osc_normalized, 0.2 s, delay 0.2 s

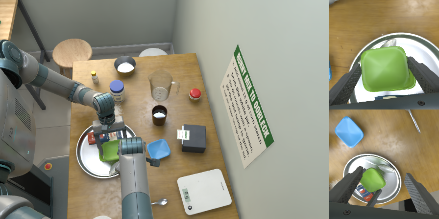R 456 -113 245, -6 18 -98, -62 -77 -11, 92. L 391 11 98, 1 -42 -91, -100 -5 1, 102. Base. Camera 470 -450 1237, 14 48 -87, 98 -19 6

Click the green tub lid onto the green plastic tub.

[0.000, 0.000, 0.000, 0.000, 0.000, 0.000, -0.44, -0.036, -0.069, 0.001, -0.003, 0.002, -0.005, -0.43, 0.000, 0.000, 0.000]
